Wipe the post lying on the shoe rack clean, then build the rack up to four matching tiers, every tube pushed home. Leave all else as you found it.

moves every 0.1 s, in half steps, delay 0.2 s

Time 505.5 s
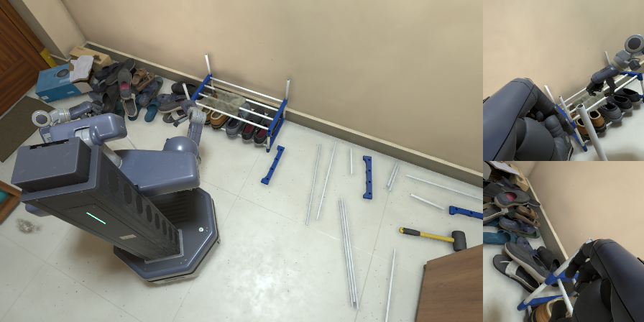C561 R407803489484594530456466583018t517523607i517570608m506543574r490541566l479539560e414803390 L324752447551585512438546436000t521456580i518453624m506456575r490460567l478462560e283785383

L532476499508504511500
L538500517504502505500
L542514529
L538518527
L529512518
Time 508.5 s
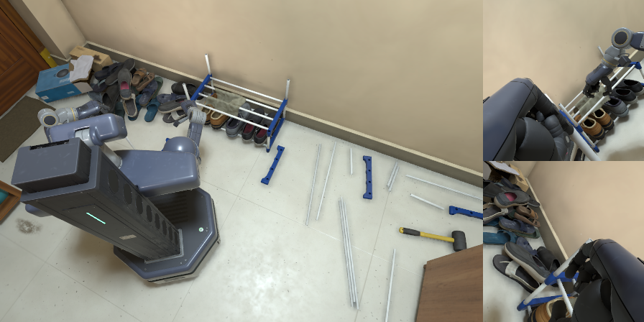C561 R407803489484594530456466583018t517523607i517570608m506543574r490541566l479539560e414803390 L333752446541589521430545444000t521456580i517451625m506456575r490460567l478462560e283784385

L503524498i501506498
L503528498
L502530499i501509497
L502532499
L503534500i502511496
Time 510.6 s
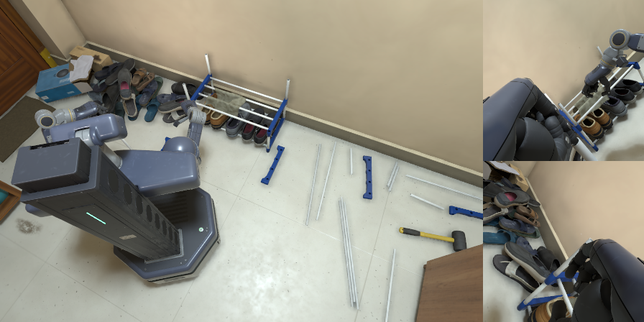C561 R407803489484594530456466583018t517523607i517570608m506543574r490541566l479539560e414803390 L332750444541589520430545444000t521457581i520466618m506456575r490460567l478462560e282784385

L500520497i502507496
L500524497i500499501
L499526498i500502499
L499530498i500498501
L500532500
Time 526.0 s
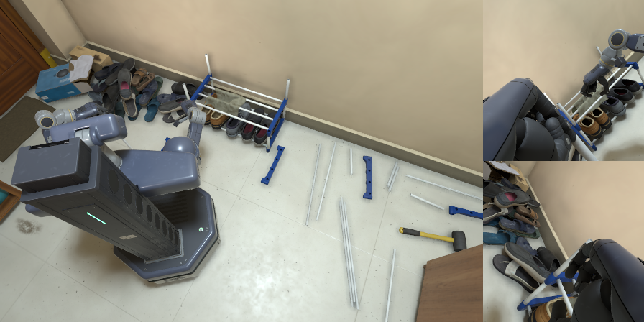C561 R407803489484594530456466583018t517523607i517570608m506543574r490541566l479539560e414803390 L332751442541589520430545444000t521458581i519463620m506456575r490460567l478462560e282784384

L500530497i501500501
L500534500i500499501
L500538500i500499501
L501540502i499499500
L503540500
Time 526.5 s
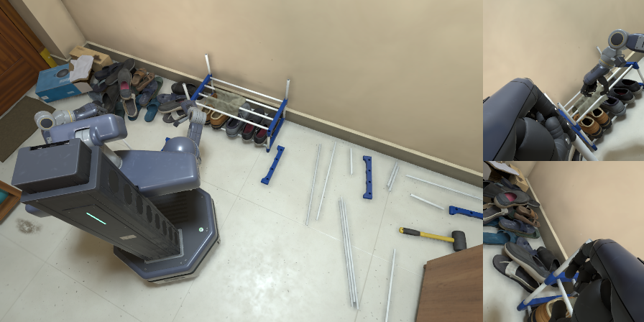C561 R407803489484594530456466583018t517523607i517570608m506543574r490541566l479539560e414803390 L332751442541589521430545444000t521458581i519460621m506456575r490460567l478462560e283784383

L503540500i499504499
Li499504499
Li499505498
hold
Li502519494
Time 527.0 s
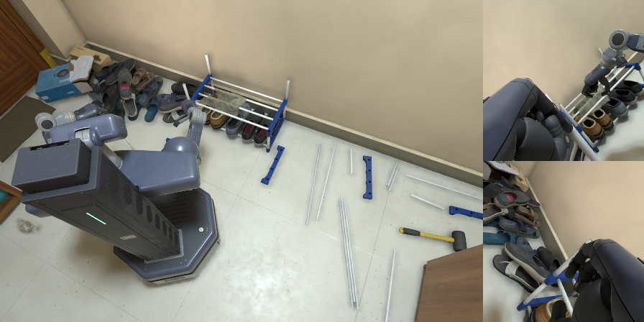C561 R407803489484594530456466583018t517523607i517570608m506543574r490541566l479539560e414803390 L332752442542588522431547445000t521456580i516446626m506456575r490460567l478462560e284786382

Li503525493
Li504527492
L503524500i505529491
L502514506i505527491
L503506510i506527490
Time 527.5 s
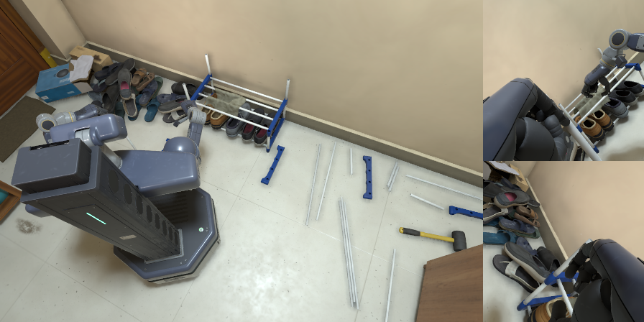C561 R407803489484594530456466583018t517523607i517570608m506543574r490541566l479539560e414803390 L332753442543588522431547445000t521456580i515438628m506456575r490460567l478462560e284787382

L504504509i504523491
L504506505i504516492
Li504512494
Li502507496
L500516497i502506497
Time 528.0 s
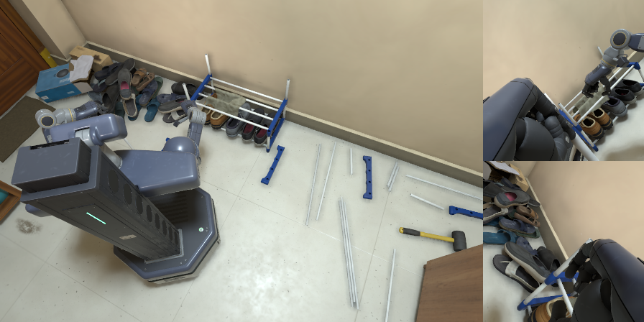C561 R407803489484594530456466583018t517523607i517570608m506543574r490541566l479539560e414803390 L332751444541589520430545444000t521457581i519461621m506456575r490460567l478462560e282784385

L499520496i501504498
L499524496i500502499
L500526497i500503499
L499528498i500504498
L499530498i501507497
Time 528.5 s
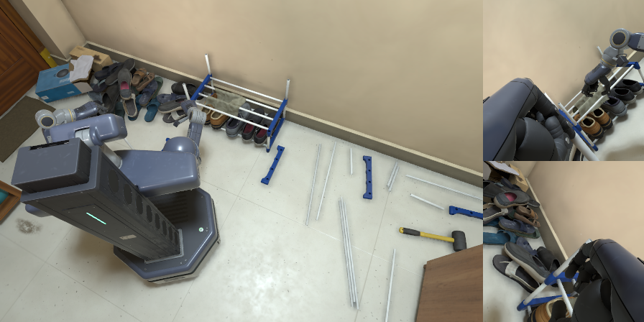C561 R407803489484594530456466583018t517523607i517570608m506543574r490541566l479539560e414803390 L332751444541589521430545444000t521457581i518458622m506456575r490460567l478462560e283784384

L502532499
L502534499
L502538499i501508497
Li501508497
L501538502
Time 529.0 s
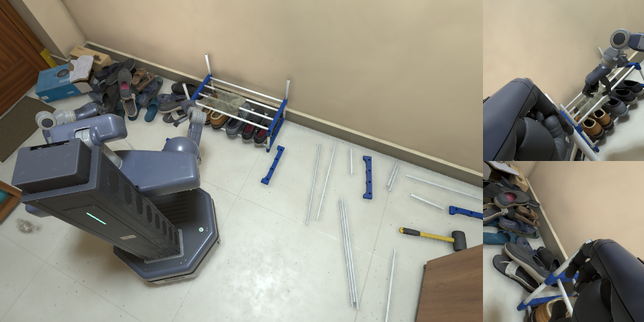C561 R407803489484594530456466583018t517523607i517570608m506543574r490541566l479539560e414803390 L332751443542588522431546445000t521457580i517452624m506456575r490460567l478462560e284785383

hold
Li502515495
hold
L503530500i503517494
L503520500i503518493
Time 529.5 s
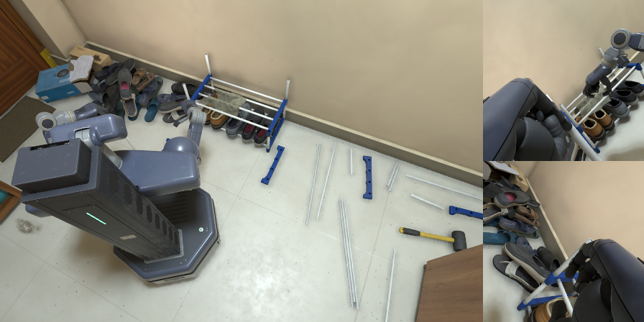C561 R407803489484594530456466583018t517523607i517570608m506543574r490541566l479539560e414803390 L332752443542588522431547445000t521456580i516445626m506456575r490460567l478462560e284786383

L503512500i503518493
L502508503i503517493
L502508503i503514494
Li503512495
L502514499i502508496
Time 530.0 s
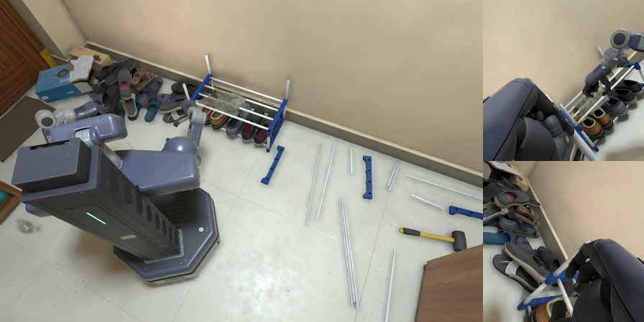C561 R407803489484594530456466583018t517523607i517570608m506543574r490541566l479539560e414803390 L332751444541589521430545444000t521456580i518456623m506456575r490460567l478462560e283784385

L500518497e503506488
L500520497i501506497e504510485
L499524496i500504498
L499526496
L500530497
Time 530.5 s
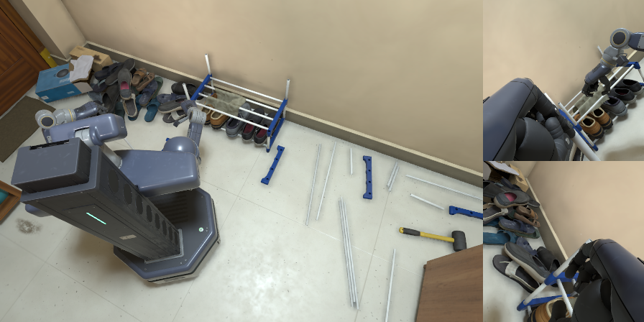C561 R407803489484594530456466583018t517523607i517570608m506543574r490541566l479539560e414802390 L332751444541589521431545444000t521458581i520458623m506456575r490460567l478462560e282784384

L502532499
L502532499i502513495
L502534499i503517493
L502536499i504520493
L502536499i504524492
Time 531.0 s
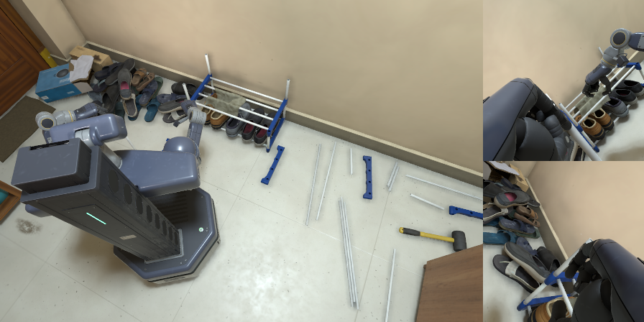C561 R407803489484594530456466583018t517523607i517570608m506543574r490541566l479539560e414803390 L331752443542588522431547445000t521456580i516443627m506456575r490460567l478462560e283785383

Li504527491
Li496524492
Li499524491
hold
Li506526491
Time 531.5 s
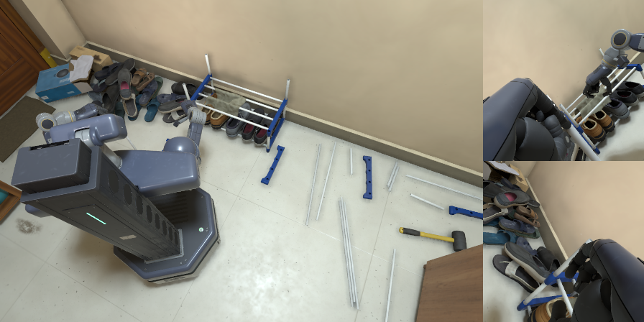C561 R407803489484594530456466583018t517523607i517570608m506543574r490541566l479539560e414803390 L331752443543587523432548445000t521456580i515442627m506456575r490460567l478462560e284786382

Li506528490
L504528499i507530489
L510518500i508530488
L516508501i509530487
L511508502i509526486
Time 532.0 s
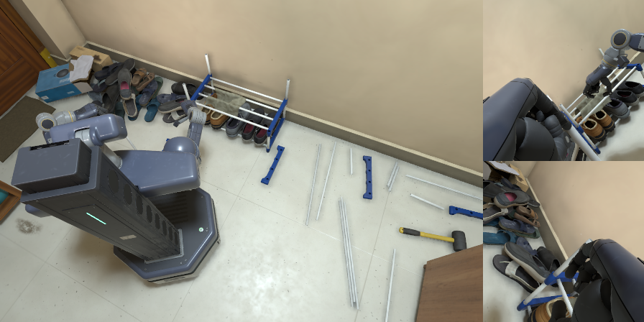C561 R407803489484594530456466583018t517523607i517570608m506543574r490541566l479539560e414803390 L332752443543588523431548445000t521456580i516446626m506456575r490460567l478462560e284786382

L506510501i509520488
L503512500
Li505506496
L500518497i504505497
L500522497i503504498
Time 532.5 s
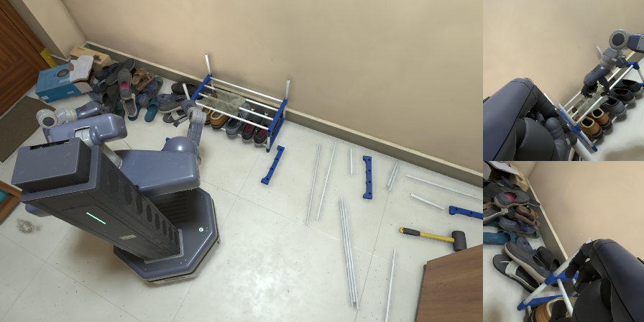C561 R407803489484594530456466583018t517523607i517570608m506543574r490541566l479539560e414803390 L333751444541589520430544444000t521458581i520468617m506456575r490460567l478462560e282783385

L499526498i502501500
L499530498i501500500
L499532498i501501499
L500536497i500501499
L502538499i500502499
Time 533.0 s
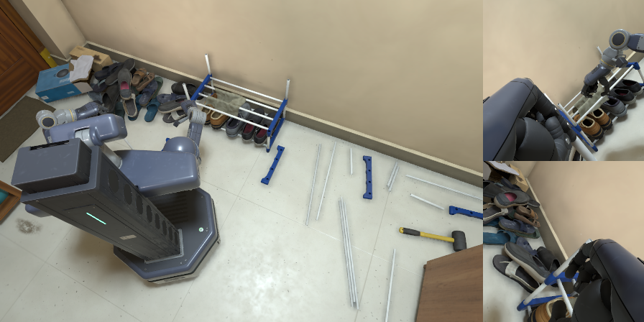C561 R407803489484594530456466583018t517523607i517570608m506543574r490541566l479539560e414802390 L333751443541589521430545444000t521457581i519463620m506456575r490460567l478462560e283784384

L503540500i499501500
L503544500i497503499
L503542500i494507497
Li501514495
Li501515495
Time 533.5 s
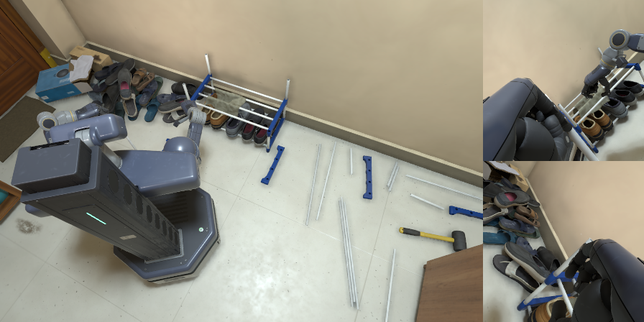C561 R407803489484594530456466583018t517523607i517570608m506543574r490541566l479539560e414803390 L333752443542588522431547445000t521456580i516445626m506456575r490460567l478462560e284786383

hold
Li502521494
Li503524493
L500526500i504526492
L494514505i505528491
L489504508i506528491
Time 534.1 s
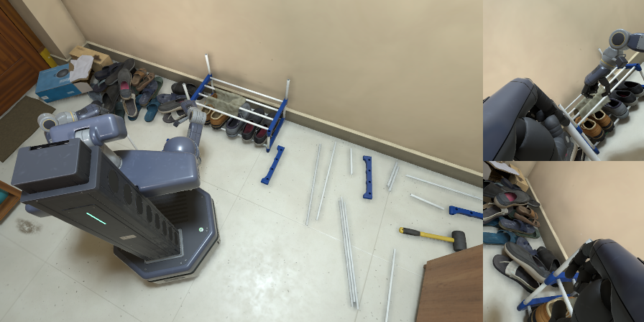C561 R407803489484594530456466583018t517523607i517570608m506543574r490541566l479539560e414803390 L333753443543588523431548445000t521456580i515437628m506456575r490460567l478462560e285787382

L495502506i506526490
L500506503i507523489
Li506517491
Li507514492
L500518497i505509495
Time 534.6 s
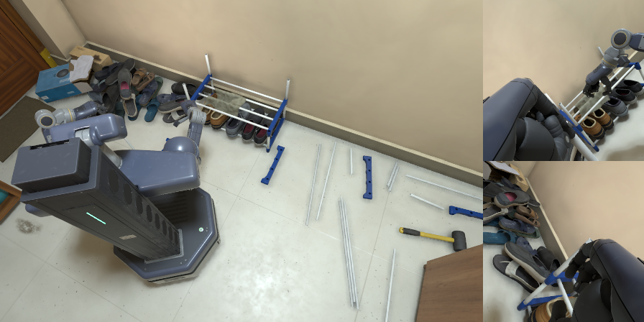C561 R407803489484594530456466583018t517523607i517570608m506543574r490541566l479539560e414803390 L331751444541589521430545444000t521456580i519461621m506456575r490460567l478462560e282784385

L500522497i504507496
L500526497i503506497
L499530498i503505497
L499532498i502505497
L499534498i502507497
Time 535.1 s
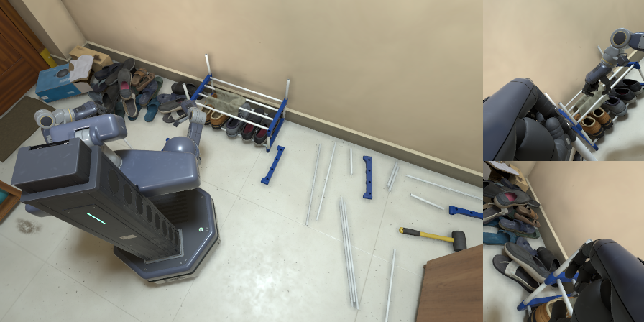C561 R407803489484594530456466583018t517523607i517570608m506543574r490541566l479539560e414802390 L331751444541589520430545444000t521458581i519463620m506456575r490460567l478462560e282784384

L500536500i501507497
L500538500i500506497
L502538499
L503538500
hold
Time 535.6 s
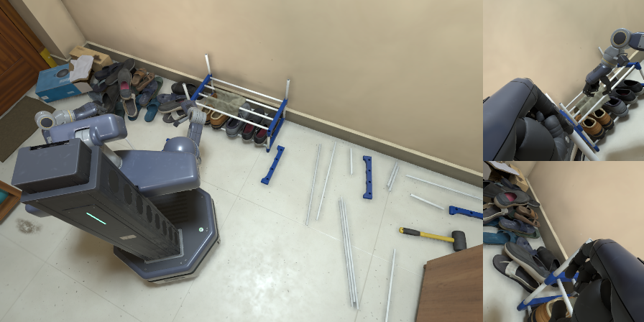C561 R407803489484594530456466583018t517523607i517570608m506543574r490541566l479539560e414803390 L331752444542588522431546445000t521456580i517449625m506456575r490460567l478462560e283785383

L502532499i504525492
Li505527491
Li506529491
L503526500i506530490
L503516500i507531489
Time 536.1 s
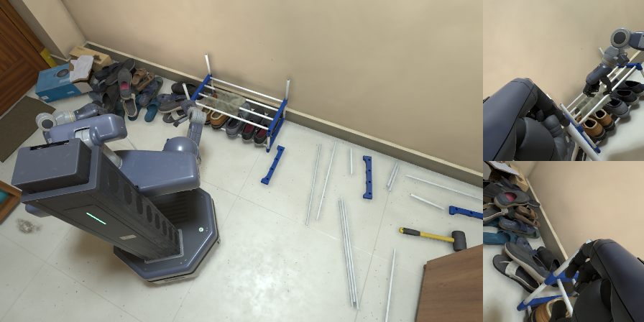C561 R407803489484594530456466583018t517523607i517570608m506543574r490541566l479539560e414803390 L331753444543588523431548445000t521456580i515438628m506456575r490460567l478462560e285787382

L502508499
L500502500i506521491
L501492502i506518491
L503472500i506514492e478470517
L503458498i501504498
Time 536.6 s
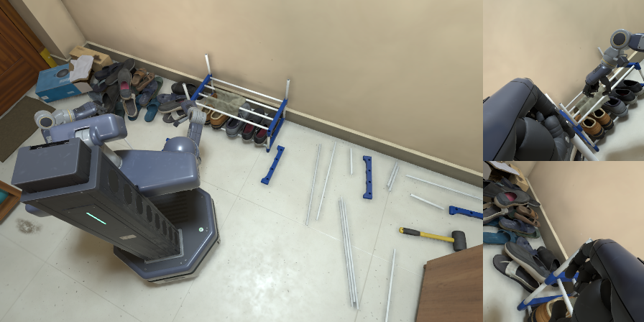C561 R407803489484594530456466583018t517523607i517570608m506543574r490541566l479539560e414803390 L331751444541589521430545444000t521457580i518460622m506456575r490460567l478462560e283784384

L500470497i499495502
hold
Li499495502
Li499495502
L501502502i499495502
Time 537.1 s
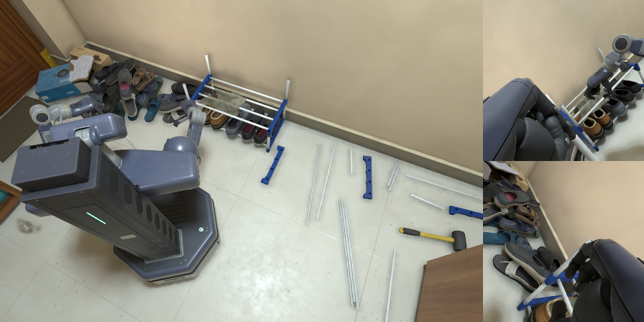C561 R407803489484594530456466583018t517523607i517570608m506543574r490541566l479539560e414803390 L331745444540589519430544444000t521457581i519460621m506456575r490460567l478462560e278778388

L504506509
L510510517
L514514525i500498501
L512518526
L508520517
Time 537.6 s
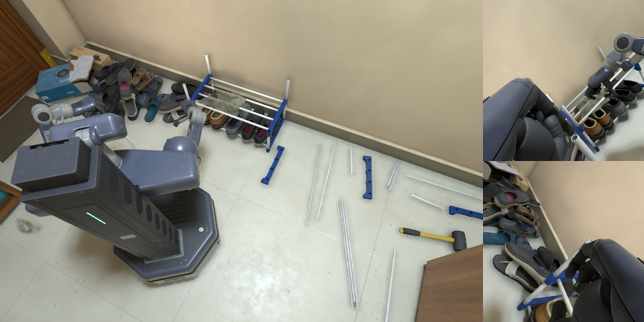C561 R407803489484594530456466583018t517523607i517570608m506543574r490541566l479539560e414803390 L332746446540589519430544444000t521456580i517454624m506456575r490460567l478462560e279778389

L505520506
L503518500
L502512499
L499506498
hold
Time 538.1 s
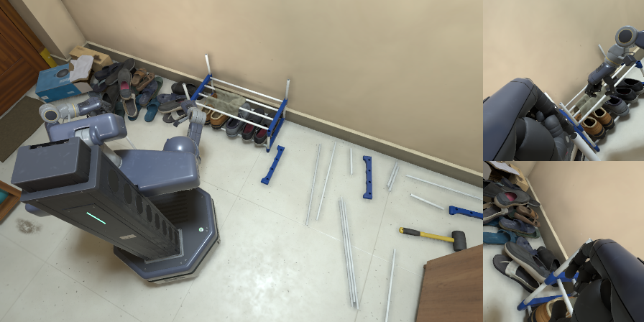C561 R407803489484594530456466583018t517523607i517570608m506543574r490541566l479539560e414803390 L334751450540589519430544444000t521456580i518452625m506456575r490460567l478462560e282781388

L498502494
L498504491
L497504490
L497502490i500502499
L497504490
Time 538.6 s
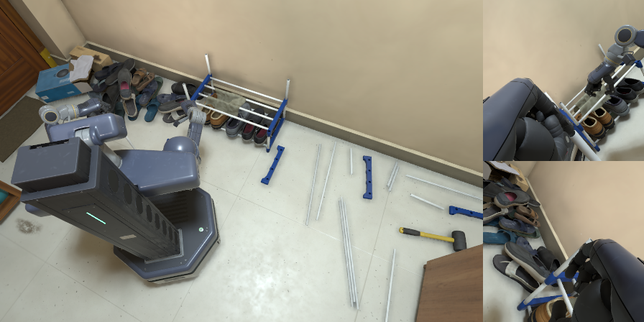C561 R407803489484594530456466583018t517523607i517570608m506543574r490541566l479539560e414803390 L333751449541589520430544444000t521456580i517451625m506456575r490460567l478462560e282782387

L498504491
L498504494i499500500
Li499499500
Li499500500
hold
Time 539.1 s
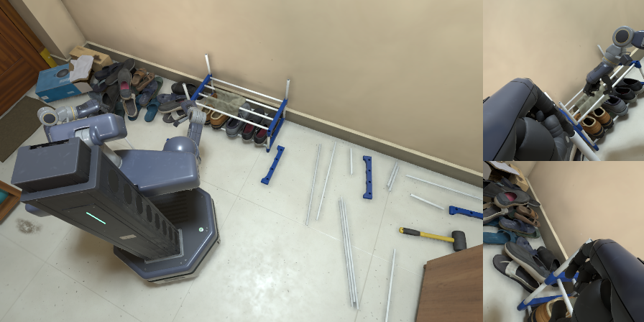C561 R407803489484594530456466583018t517523607i517570608m506543574r490541566l479539560e414803390 L332751447541589520430544444000t521456580i517450625m506456575r490460567l478462560e282783386

Li500505499
hold
L502502499
L502496499i501506498
L502488499
L502482499i500502499
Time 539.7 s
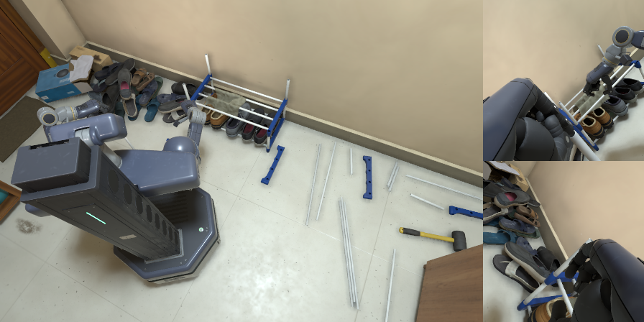C561 R407803489484594530456466583018t517523607i517570608m506543574r490541566l479539560e414803390 L332751447541589520430544444000t521456580i517452624m506456575r490460567l478462560e282783386

L500480497i500499500
hold
hold
hold
L502502503
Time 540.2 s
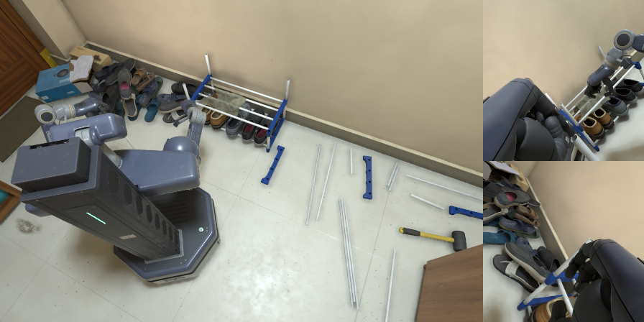C561 R407803489484594530456466583018t517523607i517570608m506543574r490541566l479539560e414803390 L332748447540589519430544444000t521457580i518456623m506456575r490460567l478462560e281780388

L503508508
L502512509
L502512509
L501510504
L502508499
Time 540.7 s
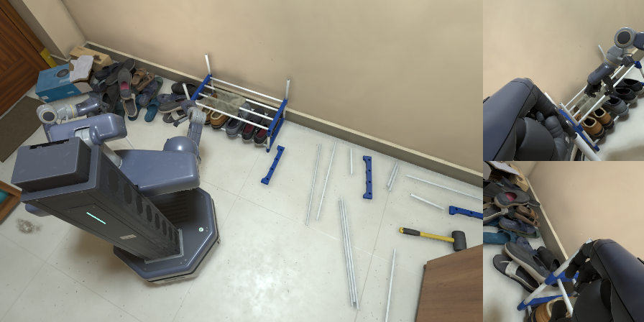C561 R407803489484594530456466583018t517523607i517570608m506543574r490541566l479539560e414803390 L333750448540589519430544444000t521457580i518456623m506456575r490460567l478462560e282781388

hold
hold
L498500494i499498501
L496500491i499497501
L494502489i499496501
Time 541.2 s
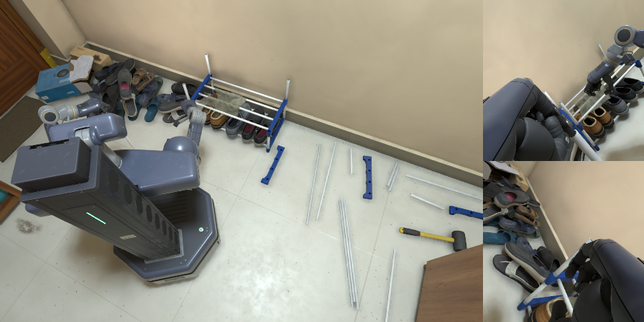C561 R407803489484594530456466583018t517523607i517570608m506543574r490541566l479539560e414803390 L333751449540589519430544444000t521457580i518456623m506456575r490460567l478462560e282782387

L494502489i499496501
L493502488i499496501
L494502489i499495502
L497502492
hold
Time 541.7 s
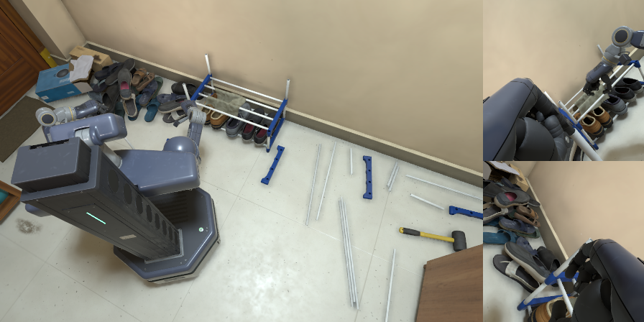C561 R407803489484594530456466583018t517523607i517570608m506543574r490541566l479539560e414803390 L331751446541589520430544444000t521456580i517453624m506456575r490460567l478462560e282783386

Li500499500
Li500499500
Li500501500
L498500497i500502499
L495500494i500503499
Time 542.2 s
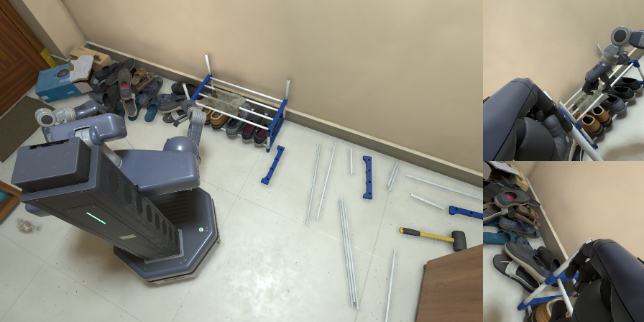C561 R407803489484594530456466583018t517523607i517570608m506543574r490541566l479539560e414803390 L331752445540589519430544444000t521456580i516447626m506456575r490460567l478462560e282783385

hold
Li501504499
Li501505499
hold
hold
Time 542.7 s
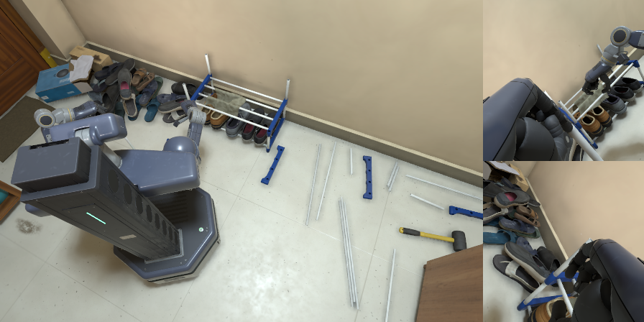C561 R407803489484594530456466583018t517523607i517570608m506543574r490541566l479539560e414803390 L330751445541589520430544444000t521456580i517448626m506456575r490460567l478462560e282783385

Li501506498
hold
L503502500i501505498
L504502505
Li500504499
Li500505498
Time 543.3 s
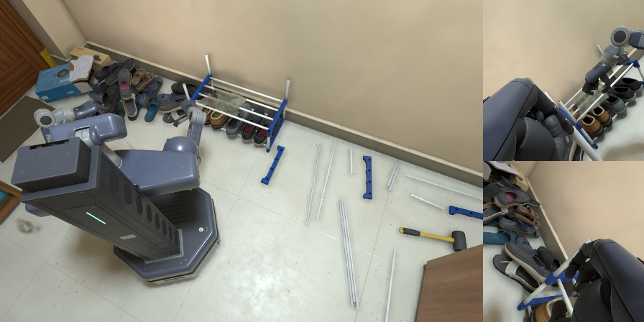C561 R407803489484594530456466583018t517523607i517570608m506543574r490541566l479539560e414803390 L330751445541589520430544444000t521456580i518453624m506456575r490460567l478462560e282783385

Li500505498
Li500502499
Li500502499
Li500501499
L502498499i500501500
L503492500i499500500
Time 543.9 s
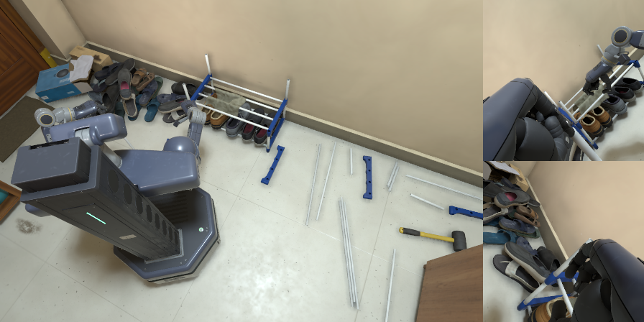C561 R407803489484594530456466583018t517523607i517570608m506543574r490541566l479539560e414803390 L330751445541589519430544444000t521457581i518456623m506456575r490460567l478462560e282783385

L504484502i500499500
L505482504i500498501
L505488504
Li499496502
Li499498501
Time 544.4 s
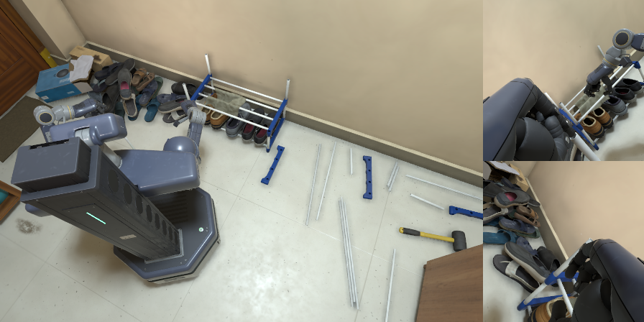C561 R407803489484594530456466583018t517523607i517570608m506543574r490541566l479539560e414803390 L331748446540589519430544444000t521457581i518456623m506456575r490460567l478462560e281781387

Li499498501
hold
L500504500
L498512504
L499514506
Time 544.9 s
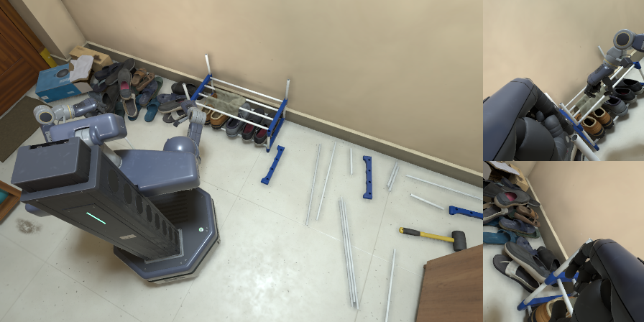C561 R407803489484594530456466583018t517523607i517570608m506543574r490541566l479539560e414803390 L331748446540589519430544444000t521456580i517452624m506456575r490460567l478462560e281780388

L501514502e500506490
L502510499
L499504498i500501500
L500504497
L501506494
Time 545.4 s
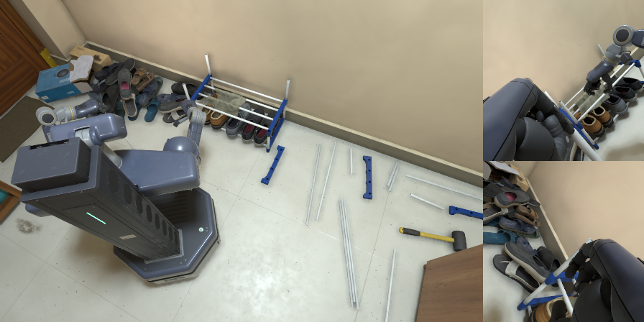C561 R407803489484594530456466583018t517523607i517570608m506543574r490541566l479539560e414803390 L331751447540589520430544444000t521456580i517451625m506456575r490460567l478462560e281782386

L501510494
L501512494
L501512494
L502514496
L500516497
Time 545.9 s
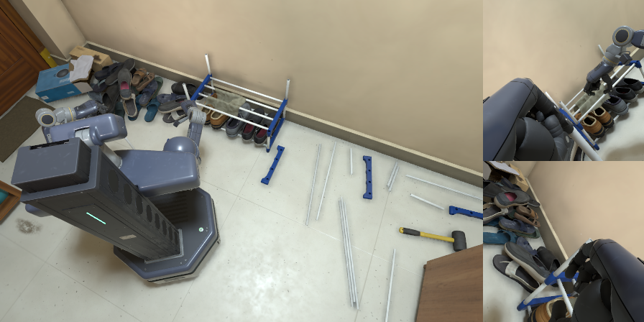C561 R407803489484594530456466583018t517523607i517570608m506543574r490541566l479539560e414803390 L331752446541589520430545444000t521456580i517450625m506456575r490460567l478462560e282783385

L502518499
L502522499i501505498
L503524498i501506498
L503526498i501508497
L503528500i501509497
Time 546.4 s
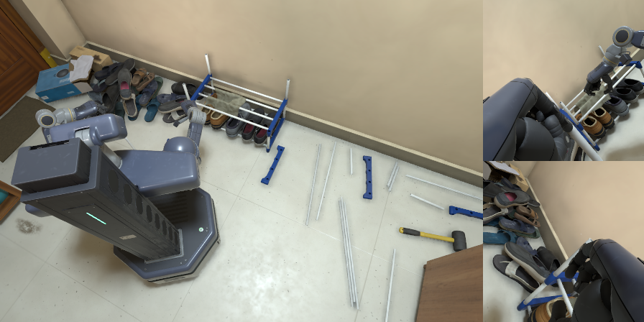C561 R407803489484594530456466583018t517523607i517570608m506543574r490541566l479539560e414803390 L331752446542588521431546444000t521456580i516448626m506456575r490460567l478462560e282784384

L503530500i502509497
L503532500i502510497
L503534500
Li501511496
Li502513495
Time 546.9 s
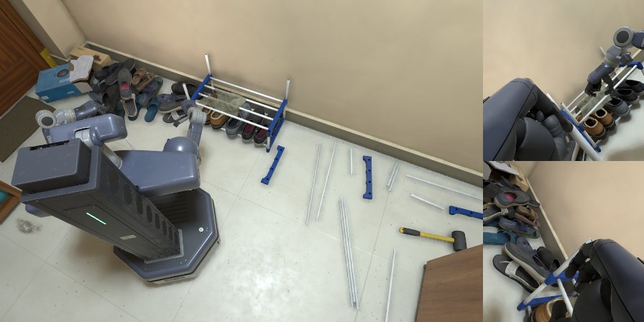C561 R407803489484594530456466583018t517523607i517570608m506543574r490541566l479539560e414803390 L330752446542588522431547445000t521456580i517447626m506456575r490460567l478462560e283785383

L504532499i502513496
Li503519494
Li503520493
Li503520493
L503526500i504520492
